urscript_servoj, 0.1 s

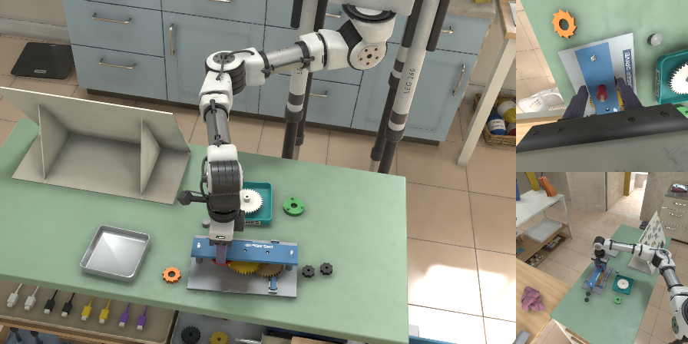R joints 63 86 -86 83 85 -94 -79, 783 -217 930, 0 0 -100, -99 -16 0, 53. Torso joints 674. Base. Camera 1568 -28 2008, -69 -11 -72, -21 98 6
servoj([1.1034, 1.4997, -1.4929, 1.4554, 1.4870, -1.6413, -1.3870])
rq_move(131)
set_torso([0.674])
set_base([0.000, 0.000, 0.0000])

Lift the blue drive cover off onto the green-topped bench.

rq_move(168)
